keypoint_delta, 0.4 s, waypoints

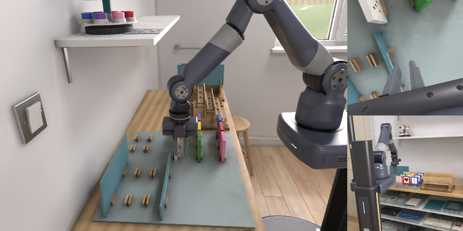R 12 466 755, 0 100 0, 100 0 -8, 19. Base. Camera 581, -1 40 91, 100 2 0

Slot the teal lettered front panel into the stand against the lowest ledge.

R450527440499500499499501498 B500500500
